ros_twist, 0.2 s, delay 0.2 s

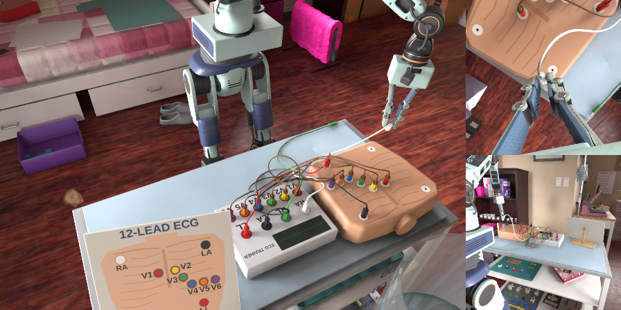R 607 223 205, 6 -10 -99, -63 -77 4, 13. Base. Camera 1157 -542 860, -65 31 -69, 43 90 0

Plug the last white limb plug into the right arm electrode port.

twist: {linear: {x: 0.155, y: 0.024, z: -0.004}, angular: {x: -0.30, y: -0.53, z: 0.37}}
gripper: {position: 0.000}
cmd_vel: {linear: {x: 0.000, y: 0.000}, angular: {z: 0.00}}
